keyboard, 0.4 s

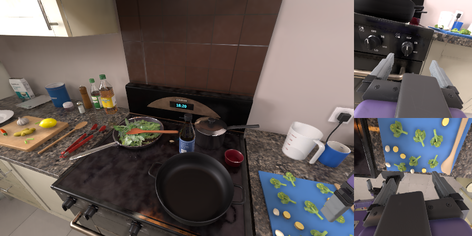R 424 396 184, -1 100 0, 100 1 -2, 94. L 136 629 70, 31 0 95, 95 0 -31, 94. Base. Head 6 32. Camera 1471, 0 54 84, 100 0 0

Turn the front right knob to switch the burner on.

R> w1 B 11 0 -2.8
